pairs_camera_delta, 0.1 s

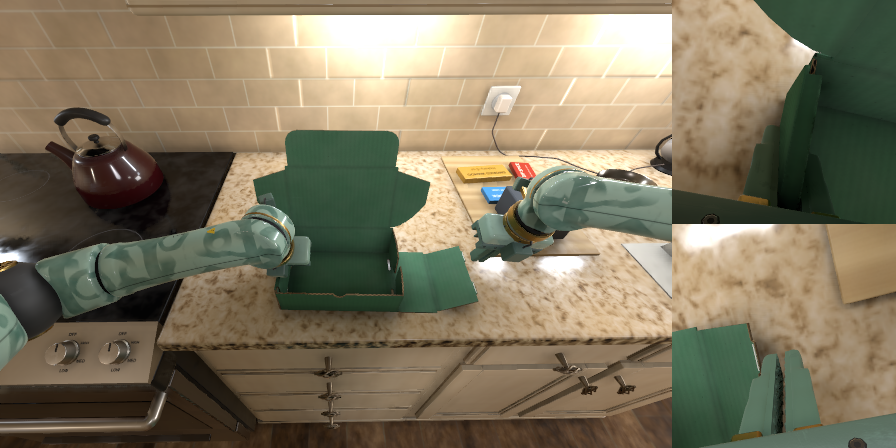R 290 63 578, -13 48 87, 99 10 9, 5. L -101 76 609, 1 27 96, 100 1 -2, 9. Base. Head 0 46. Camera 512, 0 -70 -72

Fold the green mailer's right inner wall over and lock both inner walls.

R: position x=+4 y=+8 z=+18 rotation rx=+4.4 ry=+0.2 rz=+0.4 grip=-5 | L: position x=+1 y=+2 z=+3 rotation rx=+1.2 ry=-0.1 rz=-0.4 grip=-5 | base forward=+0 left=+0 turn_left=+0.0
